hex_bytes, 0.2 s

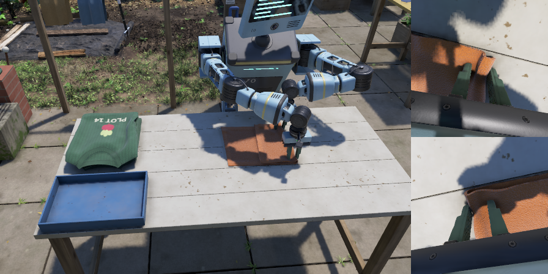R 380 979 1090, 1 100 0, -100 1 -9, 26. L 358 980 1302, -9 100 -1, 99 9 8, 27. Base. Camera 1798, 0 63 78, 100 0 0

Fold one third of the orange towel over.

7FE8218047F27E77FDCDA8017E1804800800800CD0800800800
